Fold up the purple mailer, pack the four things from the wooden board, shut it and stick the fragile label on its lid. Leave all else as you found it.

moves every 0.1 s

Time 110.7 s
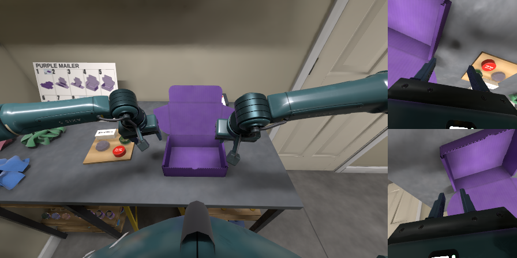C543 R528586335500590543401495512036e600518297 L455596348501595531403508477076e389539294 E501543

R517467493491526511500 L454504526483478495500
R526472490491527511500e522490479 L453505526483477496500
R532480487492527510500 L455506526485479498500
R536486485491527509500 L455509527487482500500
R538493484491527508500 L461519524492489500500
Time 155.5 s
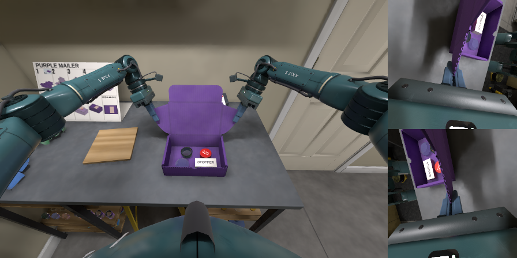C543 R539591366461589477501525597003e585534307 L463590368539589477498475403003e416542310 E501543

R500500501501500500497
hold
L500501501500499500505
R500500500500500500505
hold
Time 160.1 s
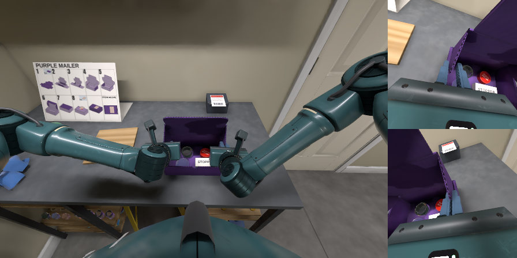C543 R526599341504547588600503495002e578523309 L476598343500559580600496502018e403545304 E501543

L499483476500499501537
L497478470
L495476470500501501500e499485501
L497472477497508507500e499463503
L501468484492517516500e497453499
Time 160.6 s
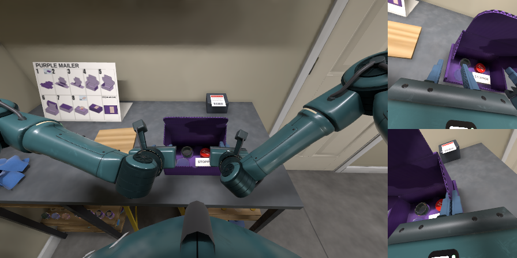C543 R526599341504547588600503494002e578523309 L475586329501561580600501498048e403537304 E501543

L506465490490523520500e493453494
L509464495490527520500e491462489
L510464497490529520500e490468487
L510464498491529519500e491470487
L513465502493530517500e495473489
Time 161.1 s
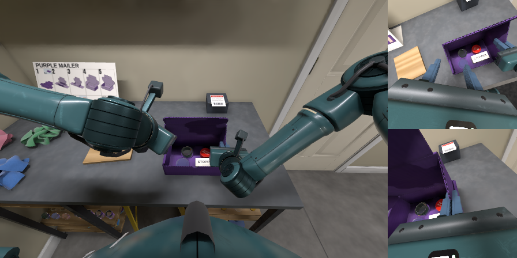C543 R526599341504547588600503494002e578523309 L479566326511576565580532449055e398516299 E501543

L516467507493532516500
L519474515494533514500
L522480521495533513500
L524485525497534512500
L524487526498534510500
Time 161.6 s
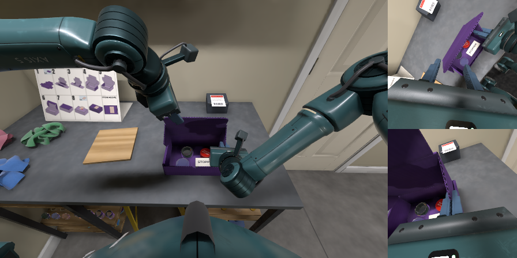C543 R526599341504547588600503494002e578523309 L490553334524586546525540412055e402510299 E501543

L522493529499526507500
L520500530500514504500
L513514526500506501500
L506527521e507511507
L501527509e501509503
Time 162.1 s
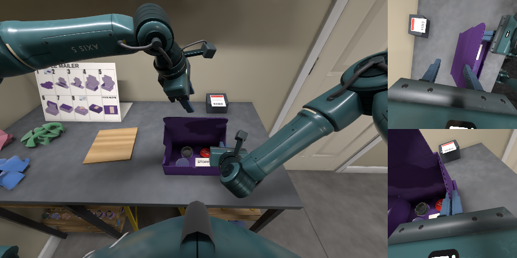C543 R526599341504547588600503494002e578523309 L498557349529588537499539408055e411514306 E501543

L500518497
L499513490
L499512488
L499514488501500500500
L500517489501500501500
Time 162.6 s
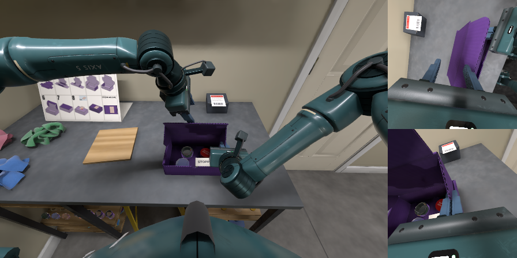C543 R526599341504546589600503494002e577523309 L498563345529588539499541409055e409516305 E501543

L500519492501500501500
L500521495502500501500
L499521496503500500500
L499520496504500500500
L499514497503500500500
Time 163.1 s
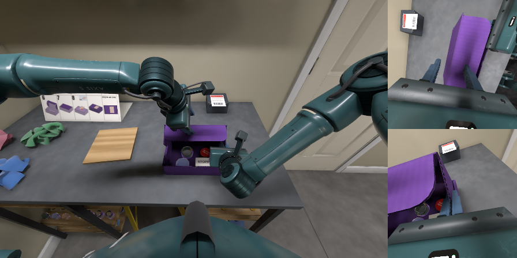C543 R526599341504546588600503494002e577523309 L498572342529586542499545411055e408520306 E501543

hold
L500504498
hold
R500499500500501500516
hold
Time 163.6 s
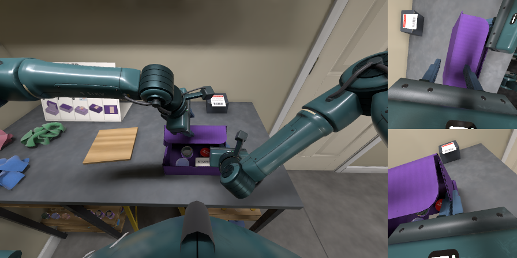C543 R526599341504546589600503494008e577523309 L498574341529585544499546411055e408520306 E501543

hold
R500501500
R500500499
R500493485
R499484468500499500481
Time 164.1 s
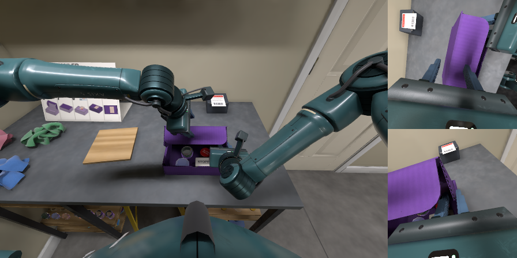C543 R526599341505546589600503494018e577523309 L498574341529585544499546411055e408521306 E501543

R507485470498498498500e505488497
R519493484496497495500e515481493
R525499494489490489500e529471482
R526502497480482481500e549469469
R522502503477477478500e556477462 L500503499
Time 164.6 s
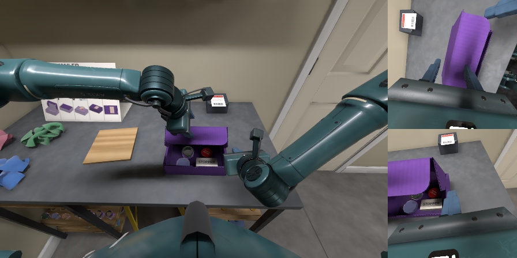C543 R535594330500560580598486511000e590511301 L498574341529585544499546411055e408521306 E501543

R516501511477474480500e543477463 L500505497
R510500515480474484500e518470472 L500507496
R505499515483475488500e499467482 L500507496
R503499514485477491500e492473489 L500507496
R503499513487478493500e495485494 L500505497
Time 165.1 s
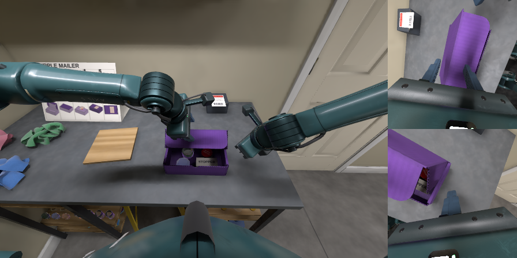C543 R541594337489585551575473560000e599497288 L498576339529585544499546411055e408522306 E501543

R502500512488479494500e499495498 L500503499
R502500512489479495500e502505501
R500502512489478496500e509518504
R496505511488475497500e514534510
R494508511488473498500e512543514
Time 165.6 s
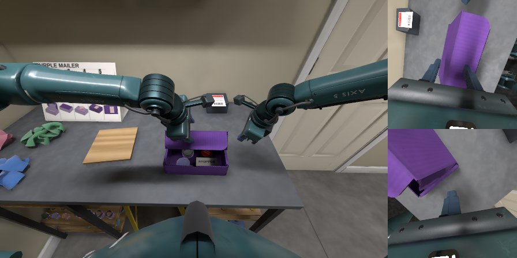C543 R540594344481595526542484589000e602503290 L498577338529585544499546411055e408522306 E501543

R489511507488471500500e504544517
R483515501488470502500e493537519
R480518499491477503500
R480519500
R485518500500497500500
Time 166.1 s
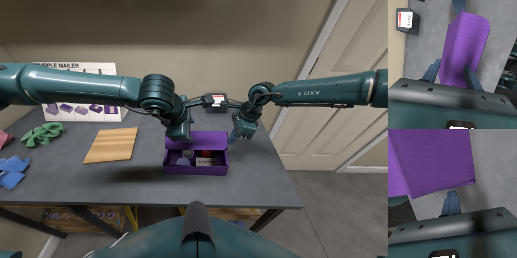C543 R532602346472596500502501600000e599520299 L498577338529585543498546411055e408522306 E501543

R494516500
R499514501
R500512500
R500510500
R501510500
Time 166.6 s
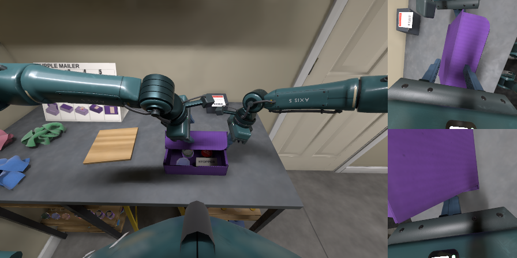C543 R530607346472596500501500600000e597523301 L498577338529585544499546411055e408522307 E501543

hold
hold
L501509498
L501516493500501500500
L501520492
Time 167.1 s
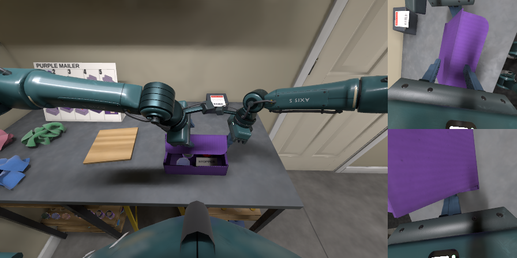C543 R530607346472596500501500600000e597523301 L499581336529585543498546411056e408523307 E501543

L501520493500501500500
L501521495
L501520498
L501518503
L501515507
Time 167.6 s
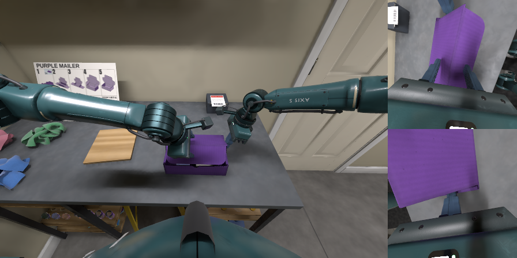C543 R530607346472596500501500600000e597523301 L499589333529585543497546411056e408529308 E501543

L501514510e504503502
L501513511e504503502
L501512509503500500500
L501513507505499500500
L501513505506499500500
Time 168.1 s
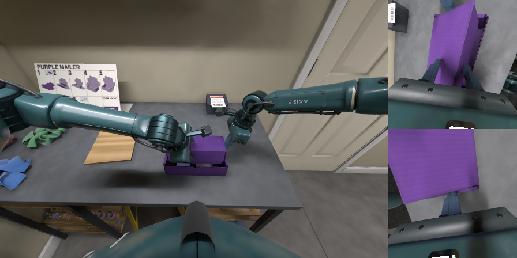C543 R530608346472596500501500600000e597524301 L499598336529584546497549413056e409533309 E501543

L501513503506500499500
L500514502505500499500
L500513503505500500500
L500508503
hold
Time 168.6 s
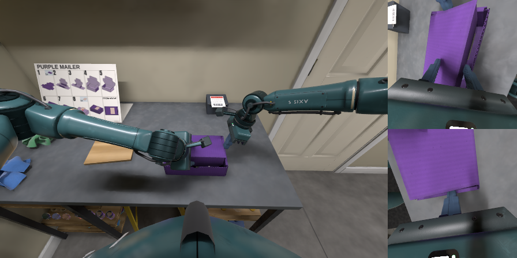C543 R530608346472596500501500600000e597524301 L499603335530580551497555416056e410538309 E501543

L500502504
hold
L500501504499499500510
L499500501487499501500
L499498498475500501513
L500495495469500501500
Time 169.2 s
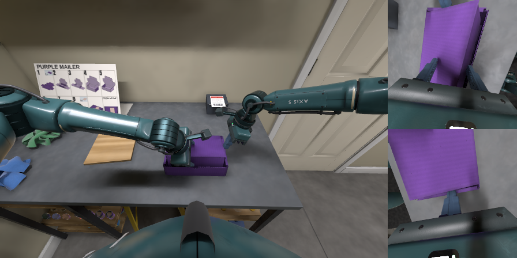C543 R530608346472596500501500600000e597524301 L499602335529589536497538408074e410535308 E501543

L500495492470500501500
L501500494481500500500
L501509495
L500515496
L500516497
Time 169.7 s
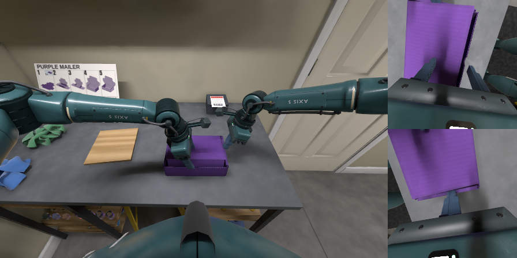C543 R530608346472596500501500600000e597524301 L499604332528596509497511401075e411535309 E501543

L500515498499500500500
L500513499
L500512499
L500510499
L500508499
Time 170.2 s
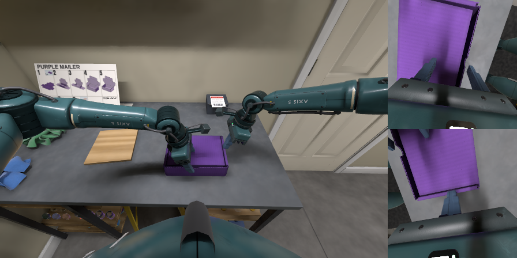C543 R530608346472596500501500600000e597524301 L499608331528595510497511401075e412538309 E501543

L500508499
hold
hold
R501499500 L500497499
R501488501499501499540 L500487499498501500460
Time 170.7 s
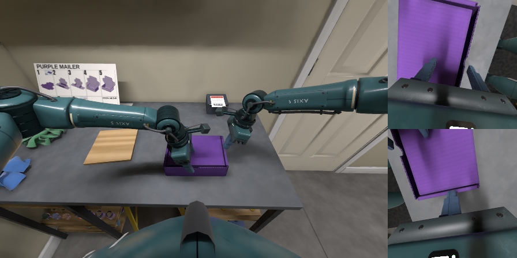C543 R530607346472596499501501600000e597523300 L499607330528596509497510401074e411537309 E501543

R500476506500501500540 L500481501499500500460
R501471512502500499540 L499482500499499500460
R502479525508501497538 L497486503499498500466
R502489537516502495500 L494489505499495499500
R502495542521503493500e487487504 L491490507497486499500e493491496
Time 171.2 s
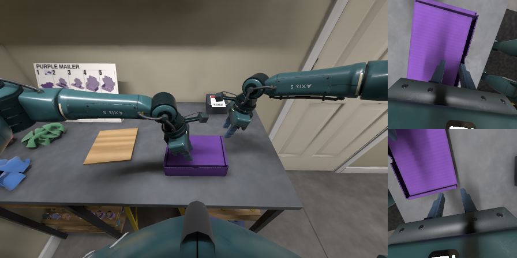C543 R531597358478596516503484599043e595518300 L497598332528595509503509400029e409534308 E501543

R502496543524503493500 L489491507495477498500
R503496543525503493500e489496505 L488493508495473498500
R503496543525503493500e490503506 L488494508495473498500
R503497543525503493500e491511507 L488494508495473497500
R503496543525503494500e490515508 L488495508495474497500
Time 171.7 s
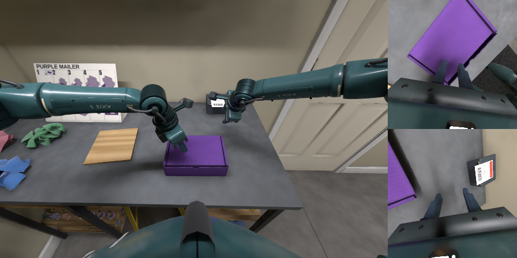C543 R532595382492581558503442582050e589518304 L490594336528595513551497414026e405531305 E501543

R503495543526503494500 L488496508496474497500
R503495541525503494500 L488496509496474497500
R502497539519502495500 L488496508495474496500
R501501538513502497500 L487496509495473496500
R501509532507501498500 L487497509495473496500
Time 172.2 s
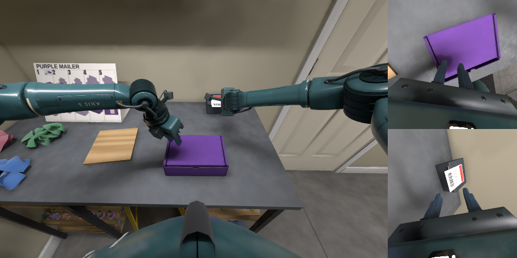C543 R533594403501557582500418557050e580527309 L483592341526595518586486450026e400530303 E501543

R501516524 L487498509496474495500
R501512513 L488499508496474495500
L487499508495475495500
L487500508496478496500e493499495
L487500508497483497500e495498496
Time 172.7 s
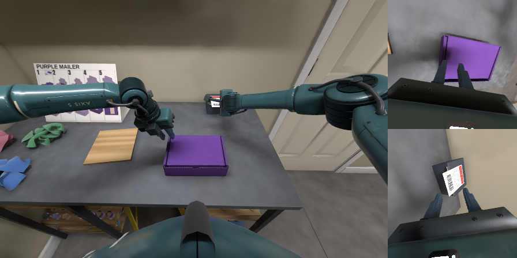C543 R533598408501556583500417556050e576533310 L476591346526594523597475494026e395531300 E501543

L487500509499491498500e494498495
L487501508e494500495
L487500508500500500500e495502496
L489499508
L493500505
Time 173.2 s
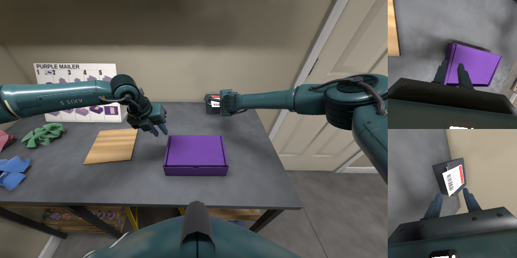C543 R533598408501556583500417556050e576533310 L470591350526594523597474499026e392531297 E501543

L497501501
hold
hold
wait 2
R498511513500499500500
R497521524
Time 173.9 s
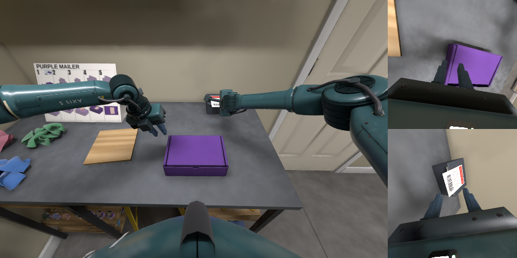C543 R533600411500556583500417556050e573535311 L469591350525594523597474499026e392531297 E501543

R497521524500499500500
R499514519
R500509513
R500505508
R500502504
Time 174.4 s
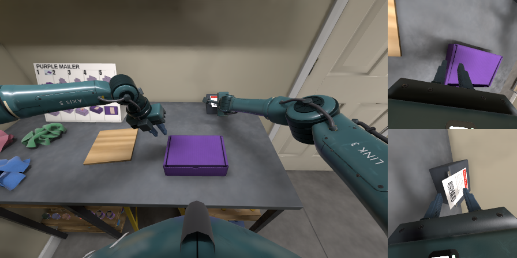C543 R532607419499556583499417556050e562545312 L469591350525594523597474499026e392531297 E501543

hold
hold
R500500501500500500460
R500500501500500500460
R500500500500500500460
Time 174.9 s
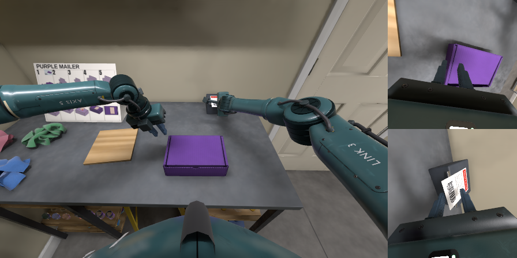C543 R532607420500556583499417556032e561545312 L469591350525594523597474499026e392531297 E501543

R500500500500500500463
R500500500
hold
hold
hold
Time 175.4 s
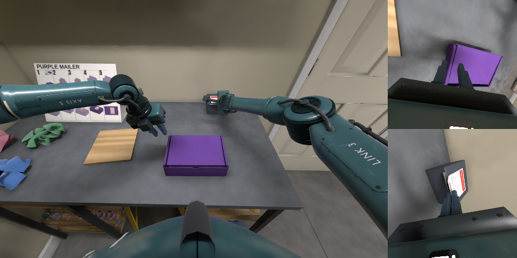C543 R532606421500555584500416555000e561545312 L469591350526594523597474499026e392531297 E501543

hold
hold
R500502491
R500495485e519480499
R500482478e525471500
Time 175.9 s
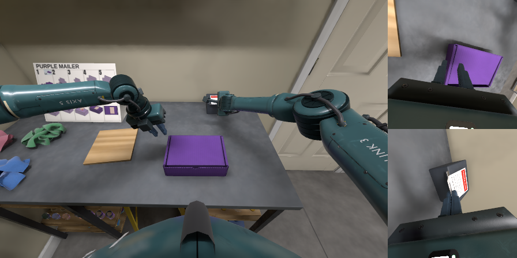C543 R532604416499556583499417556000e565541312 L469591350526594523597474499026e392531297 E501543

R501468476e529465497 Le500500500
R500458474e530460493
R501454475e526460491
R501470483
hold
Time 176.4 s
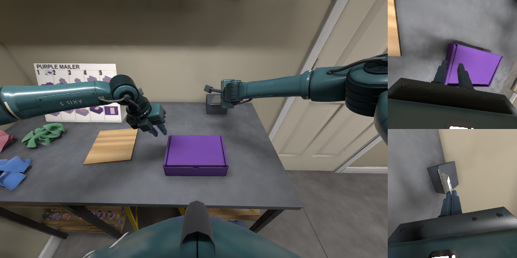C543 R532586405499556583499417556000e579523309 L469591350526594523597474499026e392532297 E501543

R500500500
hold
R499499497
R492495481
R485491463
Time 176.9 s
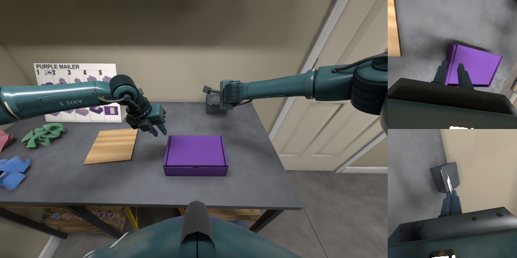C543 R531585402500557582499418557000e580522308 L469591350525594523597474499026e392532297 E501543

R480492453498500501500e508483494
R479496451496501501500
R479498450495501500500
R479498450495501500500
R479499449495501500500e494489499
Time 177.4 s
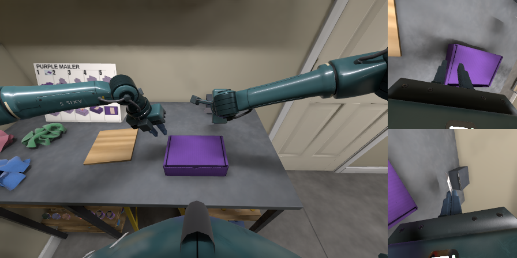C543 R519582373500562578500422562000e583515306 L469591350526594523597474499026e392532297 E501543

R479500449495501500500e490489500
R478501449495501500500e486492502
R479502450496501500500e484494503
R480506452
R482509458
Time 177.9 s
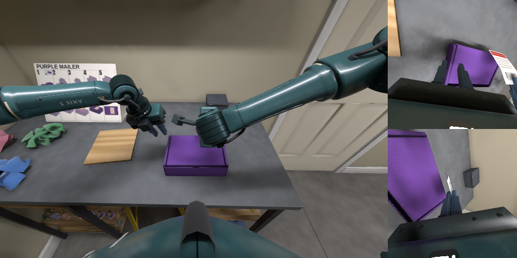C543 R508584346501567574501426567000e575511307 L469591350525594523597474499026e392532297 E501543

R489506475
R496502492
hold
hold
hold
